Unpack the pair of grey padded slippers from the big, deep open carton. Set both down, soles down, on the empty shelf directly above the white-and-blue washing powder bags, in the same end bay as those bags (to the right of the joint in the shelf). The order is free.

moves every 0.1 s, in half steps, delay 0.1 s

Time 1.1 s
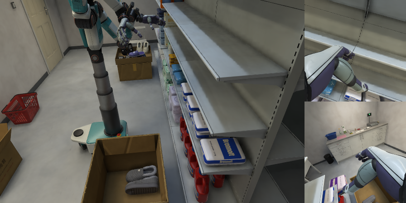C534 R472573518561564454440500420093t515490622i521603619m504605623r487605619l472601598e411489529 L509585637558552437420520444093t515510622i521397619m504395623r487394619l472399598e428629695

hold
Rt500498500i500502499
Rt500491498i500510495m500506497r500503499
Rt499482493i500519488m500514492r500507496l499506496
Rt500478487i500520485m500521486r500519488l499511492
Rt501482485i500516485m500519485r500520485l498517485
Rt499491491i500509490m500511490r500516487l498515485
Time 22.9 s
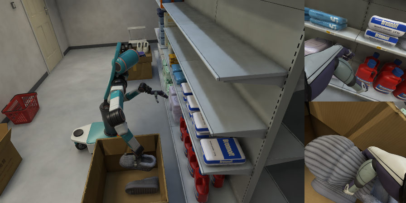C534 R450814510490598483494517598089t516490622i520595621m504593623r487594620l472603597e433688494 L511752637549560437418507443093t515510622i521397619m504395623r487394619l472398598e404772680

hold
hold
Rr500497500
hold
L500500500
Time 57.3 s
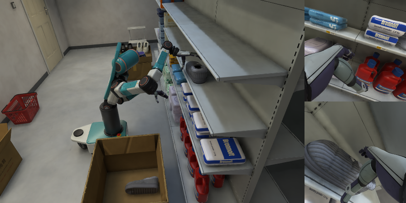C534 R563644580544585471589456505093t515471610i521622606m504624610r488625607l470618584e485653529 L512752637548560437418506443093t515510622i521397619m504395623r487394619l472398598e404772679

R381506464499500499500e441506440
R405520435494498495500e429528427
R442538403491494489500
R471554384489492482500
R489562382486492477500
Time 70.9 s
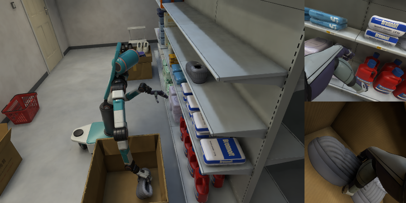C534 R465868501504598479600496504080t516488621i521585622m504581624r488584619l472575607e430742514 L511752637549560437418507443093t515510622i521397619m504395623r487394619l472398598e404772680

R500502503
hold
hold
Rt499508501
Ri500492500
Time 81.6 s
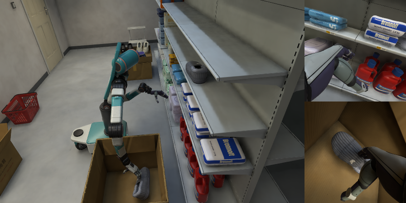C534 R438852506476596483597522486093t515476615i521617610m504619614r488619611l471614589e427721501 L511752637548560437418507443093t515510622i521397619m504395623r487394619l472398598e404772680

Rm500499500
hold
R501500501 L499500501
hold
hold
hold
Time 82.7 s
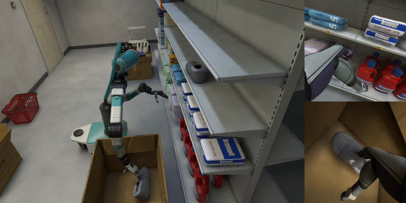C534 R438852505476596483597522486093t515476615i521617610m504619614r488619611l471614589e426721501 L511752637549560437418507443093t515510622i521397619m504395623r487394619l472398598e404772680

Rm501499501
R500500500
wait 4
Rm500500499
hold
hold
hold
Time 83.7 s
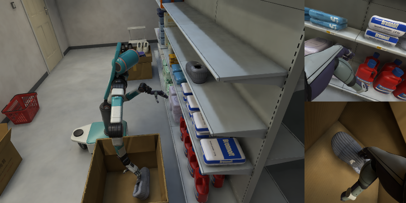C534 R438852506476596483597522486093t515476615i521617610m504619614r488619611l471614589e426721501 L511752637549560437418507443093t515510622i521397619m504395623r487394619l472398598e404772680

Rm500500501
L499498499
hold
hold
hold
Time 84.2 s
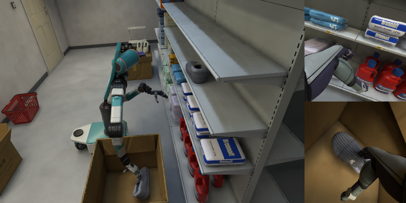C534 R438852506476596483597522486093t515476615i521617610m504619615r488619611l471614589e427721501 L511752637549560437418507443093t515510622i521397619m504395623r487394619l472398598e404772680

Rm500499500
hold
hold
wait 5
Rm501500500
hold
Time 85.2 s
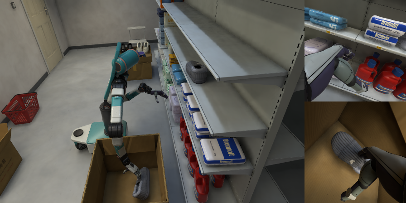C534 R438852506476596483597522486093t515476615i521617610m504619615r488619611l471614589e427721501 L511752637549560437418507443093t515510622i521397619m504395623r487394619l472398598e404772680

R508500500499498499500
R520502499497498497500
R531504499496496496500
R541504497494494495500
R546508494493494493500
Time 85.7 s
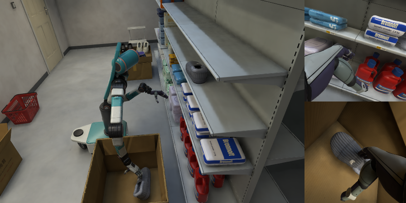C534 R442853505478596481597520487093t515476615i521617610m504619614r488619611l471614589e427722501 L511752637549560437418507443093t515510622i521397619m504395623r487394619l472398598e404772680

R548512495494494492500
R549516494493492490500
R549518491491492492500e515526514
R549514491491492492500e516522512
R549506488493492490500
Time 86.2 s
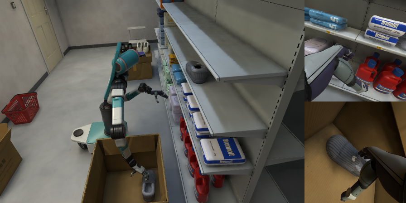C534 R454856503486596474599512492093t515476615i521617610m505619615r488619611l471614589e430728504 L512752637549560437418507443093t515510622i521397619m504395623r487394619l472398598e404772680

R548498490494494492500
R545494490494494495500
R535494491494494495500
R528496493497496494500
R520496496498498496500
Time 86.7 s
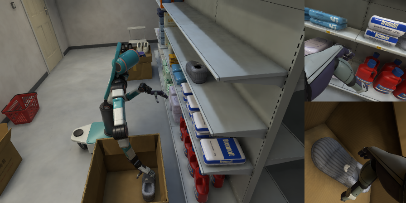C534 R468857500495594467600505499093t515476615i521617610m505619615r488619611l471614589e432730505 L512752637549560437418507443093t515510622i521397619m504395623r487394619l472398598e404772680

hold
hold
hold
hold
R501512496500504500500t500501500i500501500m499499501
R507528493500508500500t500503501i500497502m499497502r500497502l500498502
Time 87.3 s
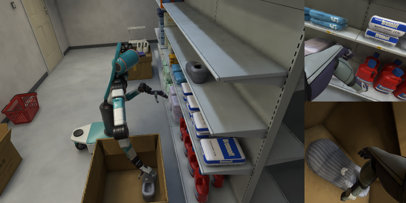C534 R471856500497594466600503500093t515476615i521617610m505619615r488619611l471614589e433731506 L511752637549560437418507443093t515510622i521397619m504395623r487394619l472398598e404772680

R508542494499508501500t500505502i500499501m500498501
R505548494497506500500t500501500r499500500l500500501
R503556497499504499500t500502500i500499500m500499500r500500501l500499501
R501560501t500507503i500496502m500497501
R501554501t500500501i500499500m499500500r500499501
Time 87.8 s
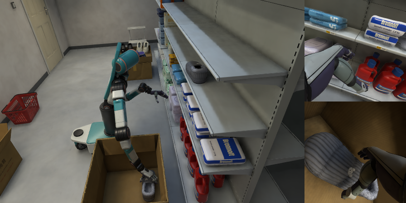C534 R472868498495594465600503494093t515480616i521615612m504616616r487617612l471612590e434743514 L511752637548560437418507443093t515510622i521397619m504395623r487394619l472398598e404772680

R500544500t500504501i500498501m500499500
R500534500t501496498i501501500m500501500
R500526500t501500500r500497502l500497502
R500516503t501505502i500499501m500499501r500495503l500495504
Rt501508503i500497501
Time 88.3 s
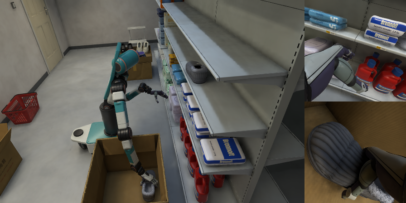C534 R472879498495594465600503494093t514480616i521614612m504615616r487616613l471612591e435755527 L511752636548560436418507444093t515510622i521397619m504395623r487394619l472398598e404772680

Rt501506502
R497506503t501503501r500498501l500497502
Rt502502501i501500500
Rt502501501i500501500
Rt502500500
